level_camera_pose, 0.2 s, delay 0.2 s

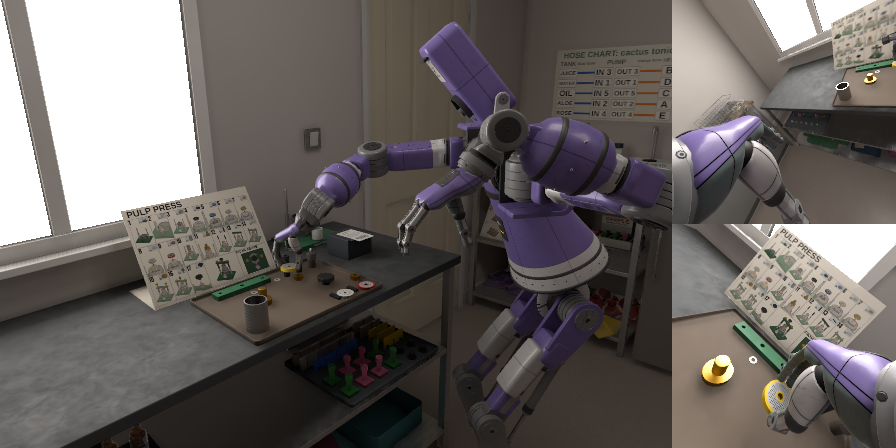R -158 522 1329, -1 100 1, -84 -1 54, 42, tips 15 15 124, 24 72 125, 6 72 125, -10 41 59. L 169 290 815, 0 100 0, 99 0 11, 96, tips 15 12 123, 21 -106 124, 4 -106 125, -13 -107 122. Base. Camera 611, -1 29 96, 100 3 0
R461631582499600501416499554042t500500500i500500500m500500500r500500500 L542572454500600500599500511096t500500500i500500500m500500500r500500500 B500500500

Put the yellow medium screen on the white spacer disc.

R464625600500600500416500555028t501507499i500498500m500497499
